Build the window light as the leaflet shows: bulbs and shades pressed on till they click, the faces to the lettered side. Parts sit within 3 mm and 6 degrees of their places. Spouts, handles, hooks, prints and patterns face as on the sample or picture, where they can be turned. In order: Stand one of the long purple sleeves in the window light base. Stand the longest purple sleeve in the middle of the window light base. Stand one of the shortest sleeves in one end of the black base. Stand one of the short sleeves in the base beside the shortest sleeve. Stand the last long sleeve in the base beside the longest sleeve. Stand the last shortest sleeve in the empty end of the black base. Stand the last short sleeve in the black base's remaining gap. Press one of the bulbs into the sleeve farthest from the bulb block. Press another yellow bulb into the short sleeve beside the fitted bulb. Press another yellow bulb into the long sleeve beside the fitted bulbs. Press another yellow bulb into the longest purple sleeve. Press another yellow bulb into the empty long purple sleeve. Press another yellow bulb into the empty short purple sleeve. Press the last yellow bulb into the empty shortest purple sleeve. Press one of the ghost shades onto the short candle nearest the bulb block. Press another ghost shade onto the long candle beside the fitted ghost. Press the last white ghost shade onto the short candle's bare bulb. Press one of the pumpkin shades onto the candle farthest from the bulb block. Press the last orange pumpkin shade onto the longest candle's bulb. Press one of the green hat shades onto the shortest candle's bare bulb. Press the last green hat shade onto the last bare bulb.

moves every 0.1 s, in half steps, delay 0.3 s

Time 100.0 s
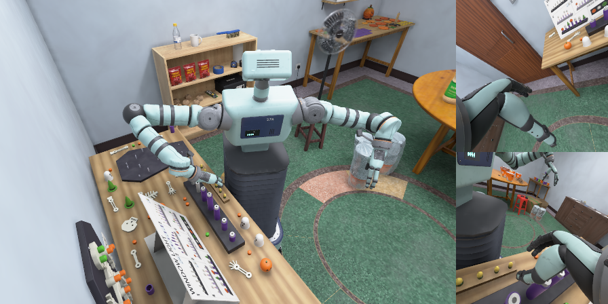C540 R481703438512591541596500472040t512512605i520565606m505566605e403635468 L631677425500600500529500596081t513510603i518411604m503410605e666669504

hold
hold
hold
hold
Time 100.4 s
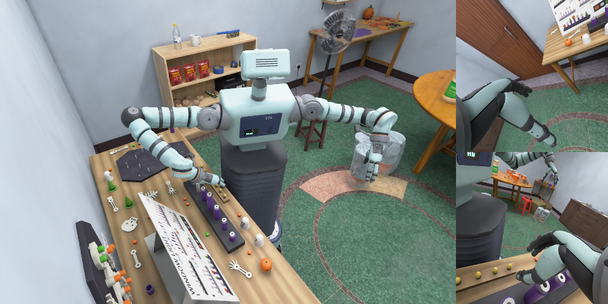C540 R483703438510591541597500475040t512512605i520565606m505566605e403635466 L632677429500600500526500597081t513510603i518411604m503410605e665669509

hold
hold
hold
hold
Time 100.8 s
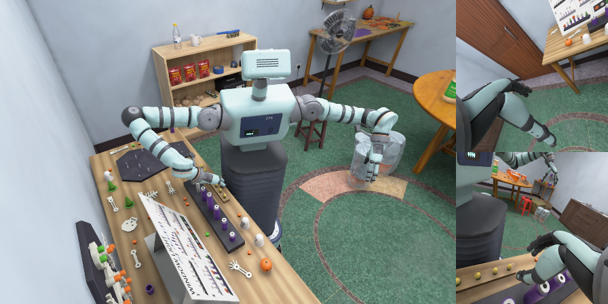C540 R483703438510591541597500474040t512512605i520565606m505566605e403635466 L633677429500600500526500597081t513510603i518411604m503410605e665669509

hold
Re498516500
Re493526505
Re493532505
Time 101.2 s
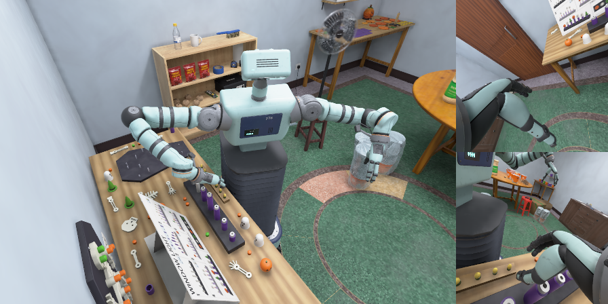C540 R483703438510591541597501474040t512512605i520565606m505566605e403635466 L633677429500600500526500597081t513510603i518411604m503410605e665669509

Re488538510
Re486552513
Re488568512
Re492584512
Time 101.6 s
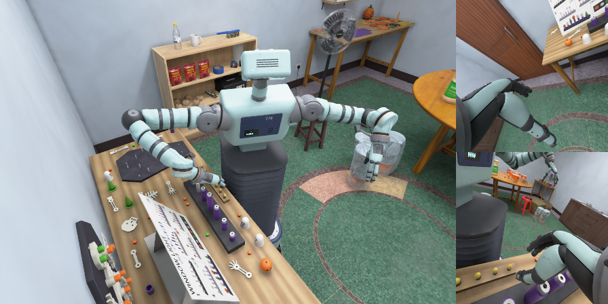C540 R483703438510591541597501475040t512512605i520565606m505566605e402641467 L633677429500600500526500597081t513510603i518411604m503410605e665669509

Re498590511
Re499562508
hold
hold
